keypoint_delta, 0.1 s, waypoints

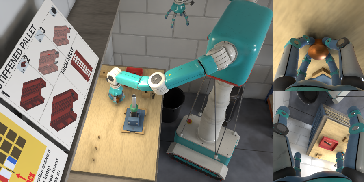R 247 1028 1507, 0 100 0, -49 0 -87, 126, tips 0 -73 123, 72 0 123, 0 72 123, -72 0 123. L -127 1358 1148, 0 100 0, 15 0 99, 27, tips 0 19 124, 19 0 123, 0 -21 124, -20 0 123. Base. Camera 1388, 0 74 67, 100 0 0

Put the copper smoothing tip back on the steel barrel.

R500500500500501499500501499r500500500 L500497500498500484503500516t500467476i460500465m500543464r542500464 B501500500
